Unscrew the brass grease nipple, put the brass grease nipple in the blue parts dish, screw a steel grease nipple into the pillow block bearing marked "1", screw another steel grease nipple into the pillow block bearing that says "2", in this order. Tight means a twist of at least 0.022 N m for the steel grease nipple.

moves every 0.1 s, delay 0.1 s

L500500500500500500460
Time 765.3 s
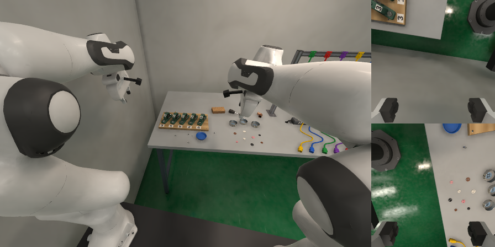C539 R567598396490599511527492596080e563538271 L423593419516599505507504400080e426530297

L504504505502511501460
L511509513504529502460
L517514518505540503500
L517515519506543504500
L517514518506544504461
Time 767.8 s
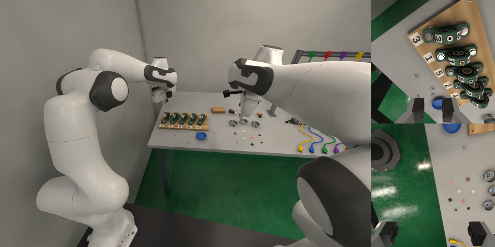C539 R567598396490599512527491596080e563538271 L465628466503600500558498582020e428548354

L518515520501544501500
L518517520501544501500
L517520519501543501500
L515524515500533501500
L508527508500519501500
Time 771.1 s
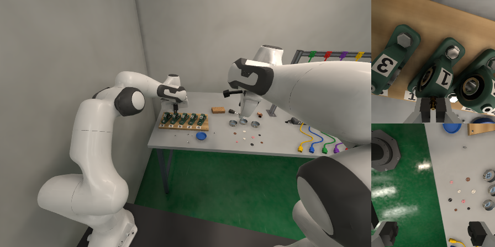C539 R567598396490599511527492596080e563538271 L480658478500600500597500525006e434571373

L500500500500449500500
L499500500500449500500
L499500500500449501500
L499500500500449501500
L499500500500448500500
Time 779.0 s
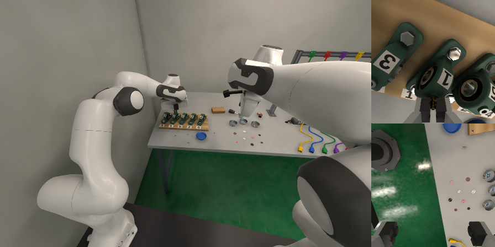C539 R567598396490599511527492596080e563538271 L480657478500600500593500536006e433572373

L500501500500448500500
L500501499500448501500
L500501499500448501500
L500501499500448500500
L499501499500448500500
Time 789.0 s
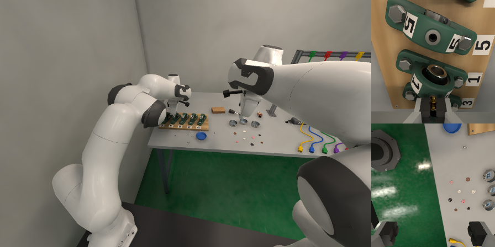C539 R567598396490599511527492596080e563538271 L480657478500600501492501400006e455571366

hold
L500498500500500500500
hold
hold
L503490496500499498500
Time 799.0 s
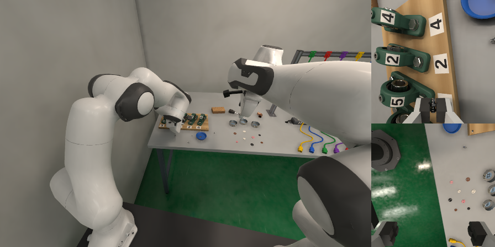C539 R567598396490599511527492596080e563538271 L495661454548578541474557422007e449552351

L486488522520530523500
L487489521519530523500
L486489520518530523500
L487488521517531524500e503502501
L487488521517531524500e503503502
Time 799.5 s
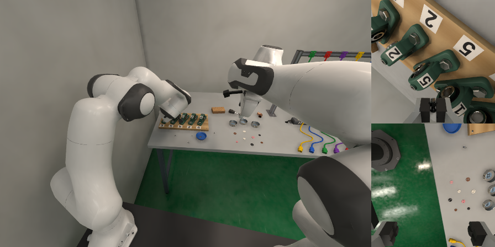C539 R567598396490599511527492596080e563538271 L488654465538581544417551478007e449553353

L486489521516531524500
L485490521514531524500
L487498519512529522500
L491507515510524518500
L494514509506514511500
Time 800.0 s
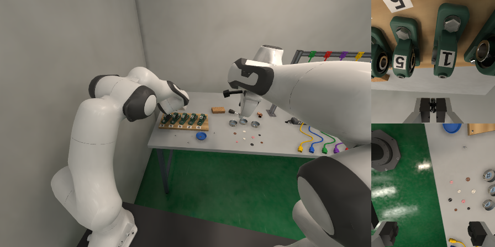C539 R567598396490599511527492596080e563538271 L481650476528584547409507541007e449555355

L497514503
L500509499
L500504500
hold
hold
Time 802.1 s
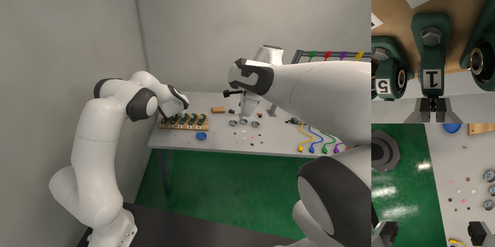C539 R567598396490599511527492596080e563538271 L480657478526584548412500548006e449559360

hold
L500501500500500500511
L500500500499500500500
L501500500493500503500
L501499501487500507500
L501499501484500509500
L499498501483497509500
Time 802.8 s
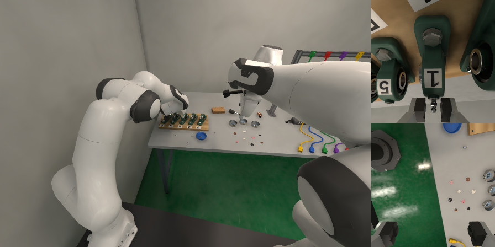C539 R567598396490599511527492596080e563538271 L480657478522590539412501548017e452560359

L499499500483482507500e521516501
L501500500483467506500
L502501500483459504500
L498501502482455502500
L499501500487455500500
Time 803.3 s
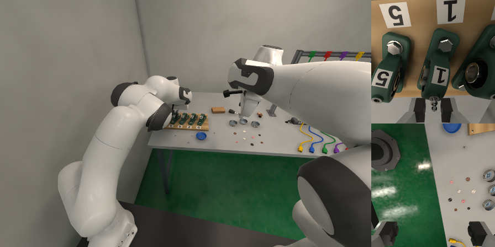C539 R567598396490599511527492596080e563538271 L480657478504599514401501516017e461569360

L501500500495455499500
L501500500499455499500
L500501500500455500500
L500501500500455500500e509506497
L501499500500456500500e509506497
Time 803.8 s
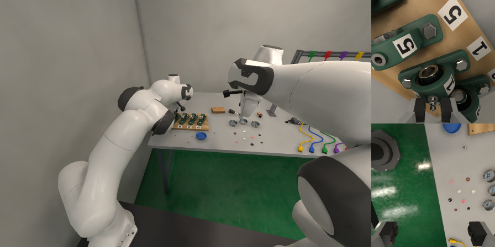C539 R567598396490599511527492596080e564538270 L480658478500600500431500427017e463576363

L500500500500456500500e507506498
L499501500500457500500e509507498
L500500500500471500500e507506498
L501500500500489500500
hold
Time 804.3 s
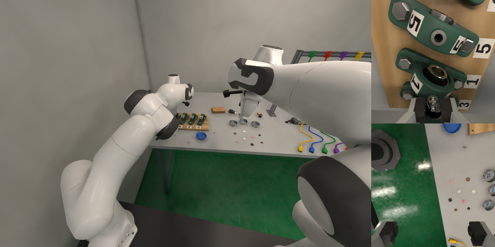C539 R567598396490599511527492596080e563538271 L480657478500600500501500400017e468579362

hold
L501500500500501500489
L500500500
hold
hold
hold
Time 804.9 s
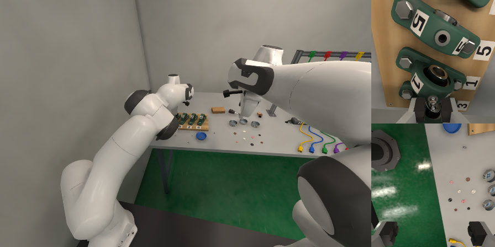C539 R567598396490599511527492596080e563538271 L480657478500600500503500400017e468579362

hold
L500500500500501500500
L500500500500507500497
L500500500500515500500
L500500500500525500505
L500500500500534500500
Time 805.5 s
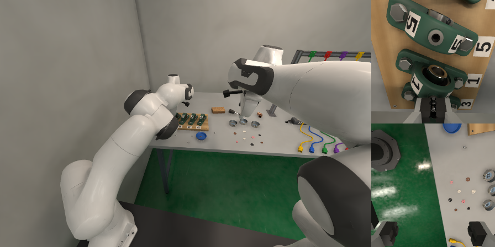C539 R567598396490599511527492596080e563538271 L480657478500600500491500400006e468579362

L500500500500542500500
L500500500500547500500
L500500500500550500500e495496502
L500500500500550500500e495496501
L500500500500550500500e493496502
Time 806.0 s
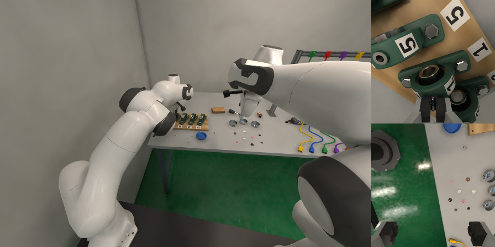C539 R567598396490599511527492596080e564538271 L480657478500600500420500439006e464576363

L500500500500551500500e492495502
L500500500500551500500e492495502
L500500500500550500500e492495502
L500500500500550499500e492496502
L500500500500550499500
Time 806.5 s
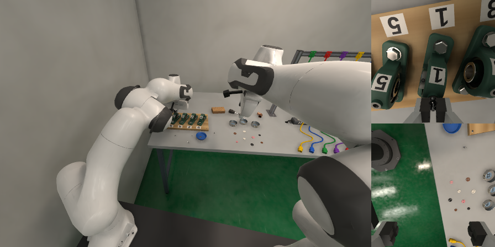C539 R567598396490599511527492596080e563538271 L480657478500600500406500533006e460574364

L500500500500550500500
L500499500500550500500
L500499500500551500500
L499499500500551500500
L499499500500550500500
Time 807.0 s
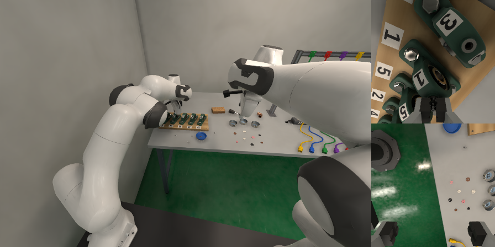C539 R567598396490599511527492596080e564538271 L480658478500600500475500597006e455572366

L499499500500550499500e493498502
L499499500499550499500
L500499500500550500500
L499499500500550500500
L500499500500550500500
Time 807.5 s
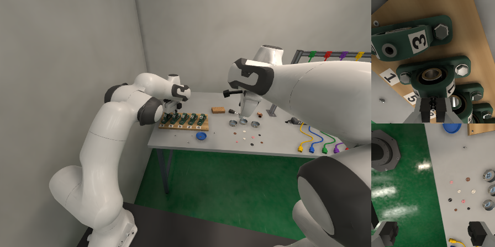C539 R567598396490599511527492596080e563538271 L480658478500600500559500580006e450571367

L500499501500550500500
L500499501500551499500
L500499501500551499500e493499502
L500499501500550500500
L500499501500543500500
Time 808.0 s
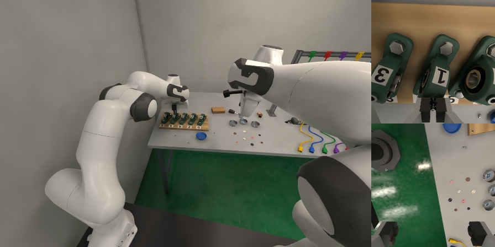C539 R567598396490599511527492596080e564538271 L480658478500600500599500485006e445570369

L500499501500533500500
L500499501500519500500
L500499501500507500500
hold
hold
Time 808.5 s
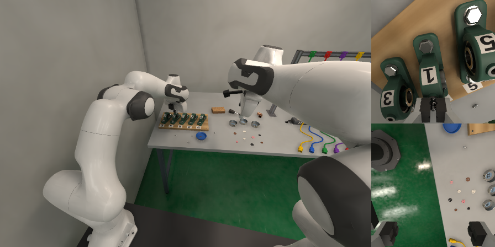C539 R567598396490599511527492596080e564538271 L480658478500600499578500437006e443570370

L500499501501499500510
L500499501501499500508
hold
hold
hold
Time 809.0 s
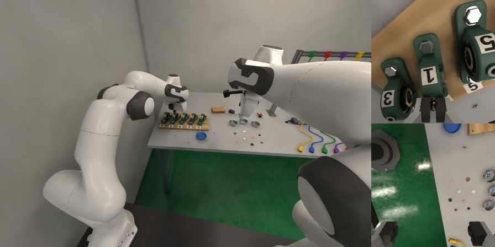C539 R567598396490599511527492596080e564537271 L480658478500600500578500437006e443570370

hold
hold
L501500499499493500500
L500500499500484500500
L500500500500473500500
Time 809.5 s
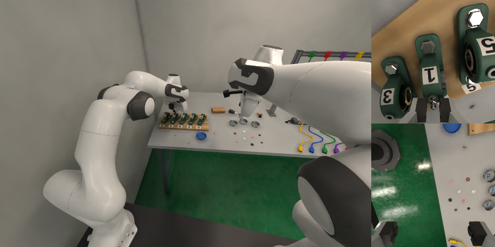C539 R567598396490599511527492596080e564537271 L480657478500600500582500443014e443570370

L500500500500464500500
L501500500500456500500
L500501500500450500500e511500496
L500500500500448500500e512501496
L501500500500447500500e511501496
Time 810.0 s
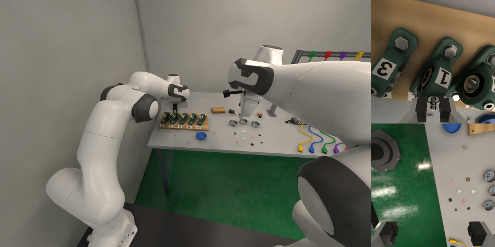C539 R567598396490599511527492596080e564538271 L480657478500600500598500520014e446570369

L500499500500447501500
L499501500500447501500
L500501500500448500500
L500501500500448500500
L500500500500447501500
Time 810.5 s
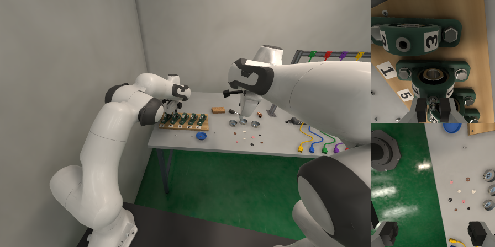C539 R567598396490599511527492596080e564537271 L480657478501600500533500594014e451571367

L500500499500447501500
L500500500500448500500e512503496
L500500500500448500500
L501500500500447501500
L500500500500447501500
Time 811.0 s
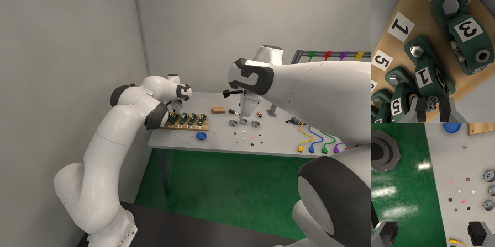C539 R567598396490599511527492596080e563537271 L480657478501600500436500577014e457572365

L500501500500448501500
L500500500500448500500
L500500500500447500500e510506497
L500501500500447500500e511507497
L501501500500448500500e509506497
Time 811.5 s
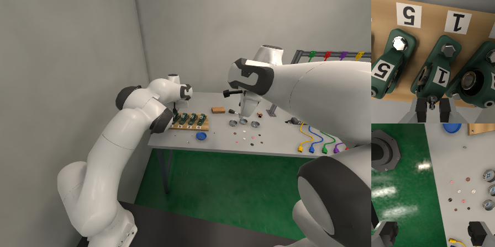C539 R567598396490599511527492596080e564537271 L480657478500600500401500485014e462574364

L499500500500448501500e508506498
L500500500499447501500e508506498
L501500500500448500500e507506498
L500500500500455500500e506505498
L499500500500465500500
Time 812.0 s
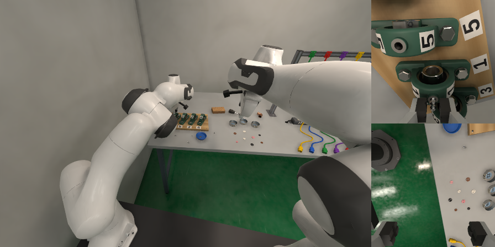C539 R567598396490599511527492596080e564537271 L480657478500600500460500408014e466578362

L501500500500480500500
L500500500500493500500
hold
hold
L500500500500501500492
hold
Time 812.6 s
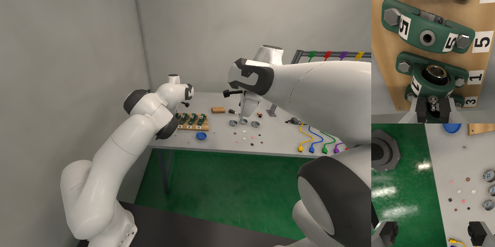C539 R567598396490599511527492596080e564537271 L480657478500600500485500401014e467579362

hold
hold
hold
hold
hold
L500500500500507500497
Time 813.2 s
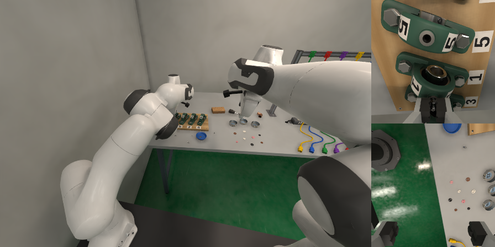C539 R567598396490599511527492596080e564537271 L480657478500600500485500401006e467579362

L500500500500516500500
L500500500500526500505
L500500500500535500500
L500500500500544500500
L500500500499550500500e494497502
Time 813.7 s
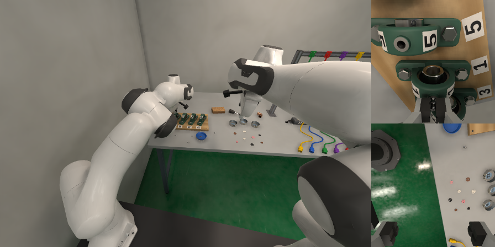C539 R567598396490599511527492596080e564537271 L480657478500600500448500414006e466577362

L500500500499552500500e494497502
L500500500500552500500e493495502
L500500500500552500500e492494502
L500500500500553500500e492495502
L500500500500553499500e492495502
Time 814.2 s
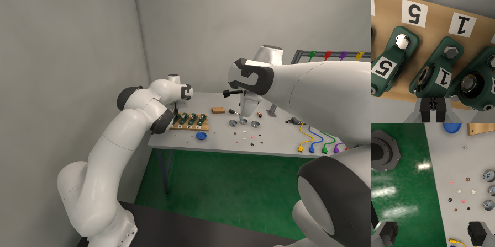C539 R567598396490599511527492596080e563537271 L480657478500600500400500497006e462575364

L500500500500552499500e492495502
L500500500500552500500
L500500500500553500500
L500500500500553500500
L500500500500553499500
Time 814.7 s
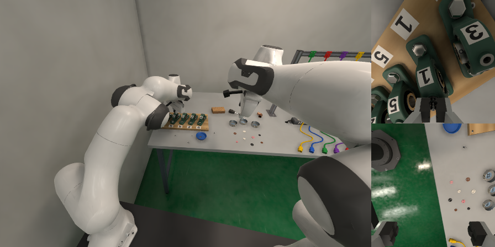C539 R567598396490599511527492596080e563537271 L480658478500600500438500578006e457573365

L500500500500552499500
L500500500500552500500e493498502
L500500500500553500500e494499502
L500500500500553500500
L500500500500552500500
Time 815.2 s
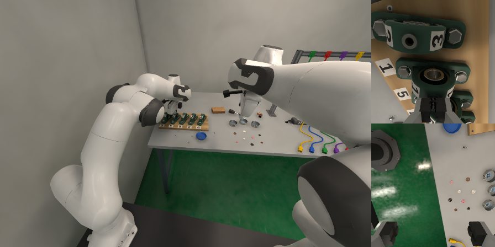C539 R567598396490599511527492596080e563537271 L480658478500600500545500589006e452571367

L500500500499552500500
L500500500499553499500
L500500500500553499500
L500500500500552500500e493499502
L500500500500552500500e494500502
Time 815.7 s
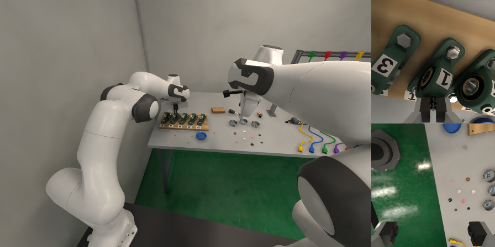C539 R567598396490599511527492596080e564537271 L480658478500600500600500508006e446570369

L500500500500545500500
L500500500500535500500
L500500500499521500500
hold
hold
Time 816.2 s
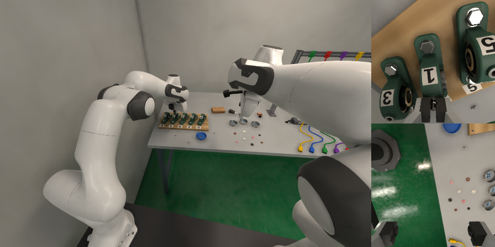C539 R567598396490599511527492596080e564537271 L480658478500600500578500438006e443570370

L500500500501500500510
L500500500500500500508
hold
hold
hold
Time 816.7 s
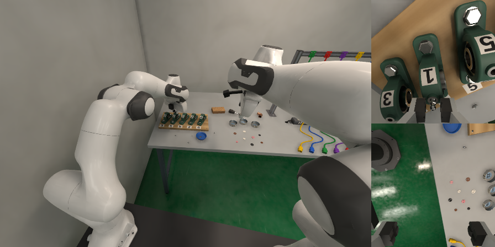C539 R567598396490599511527492596080e564537271 L480658478500600500578500437014e443570370

L500500500500493500500
L500500500500484500500
L500500500501473500500
L500500500501464500500
L501500500500456500500
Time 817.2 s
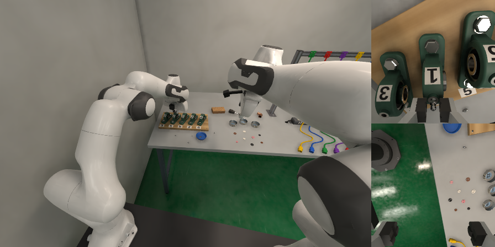C539 R567598396490599511527492596080e564537271 L480658478500600500591500458014e444570370

L500500500500451500500
L500500500500448500500e512501496
L500500500500447500500e513502496
L501500500500447500500
L499500500500447501500
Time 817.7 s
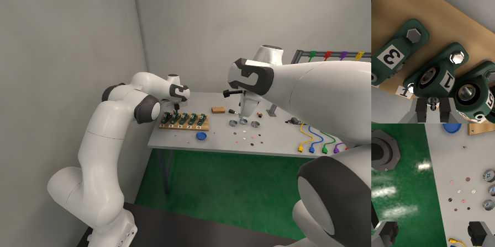C539 R567598396490599511527492596080e564537271 L480658478500600500592500539014e449570368

L500500500500447501500
L501500500500448500500
L500501500500448500500
L500501500500447501500e512504497
L501501500500447501500e513505496
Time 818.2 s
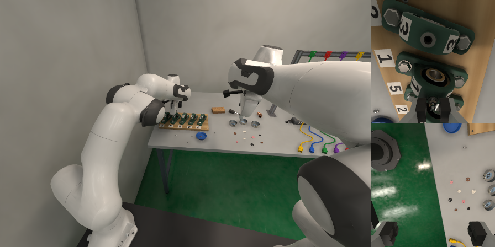C539 R567598396490599511527492596080e564537271 L480658478501600500503500600014e453571366

L500500500500448500500e510504497
L499499500500448500500
L500501500500447501500
L501500500500447501500
L499500500500447500500
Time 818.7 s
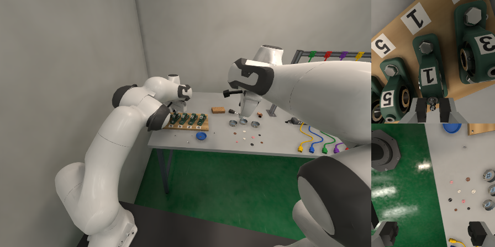C539 R567598396490599511527492596080e563537271 L480658478500600500416500554014e459573365

L500500500500448500500
L500501500500448500500e511507497
L501500500500447500500
L500500500500447501500
L500500500500448500500
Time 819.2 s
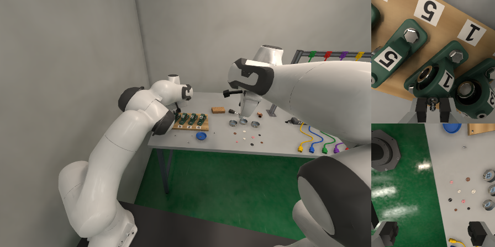C539 R567598396490599511527492596080e563537271 L480658478500600500410501456014e464576363

L500501500500448500500
L500500500499455500500
L500500500499465500500
L500500500500480500500
L501500499500493500500
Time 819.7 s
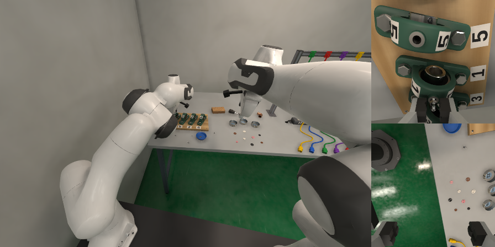C539 R567598396490599511527492596080e564537271 L480658478500600500479500402014e467578362

L500500500
hold
L500500500500501500492
hold
hold
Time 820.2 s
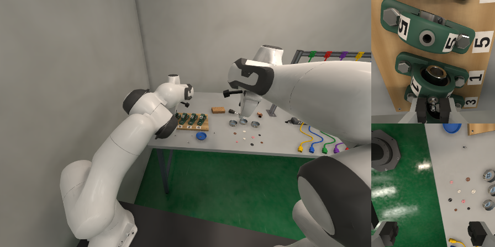C539 R567598396490599511527492596080e564537271 L480658478500600500485500401014e467578362

hold
hold
hold
hold
L500500500500507500497e502502499
L500500500500516500500
